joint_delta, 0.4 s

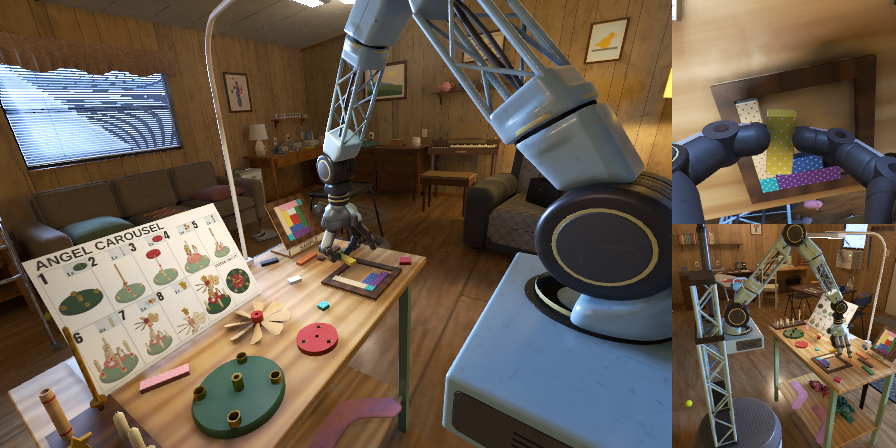R joints 9 33 -6 116 1 27 83, 636 -161 77, 5 -7 -100, -13 -99 6, 17, tips 0 -23 158, 30 106 171, 0 17 160, -30 105 171. Torso joints 471. Base. Camera 91 484 493, 62 -71 -35, -77 -64 -7

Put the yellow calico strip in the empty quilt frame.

R515525521526458466414485t500502499i500500500m500496498r500500500 B500500500
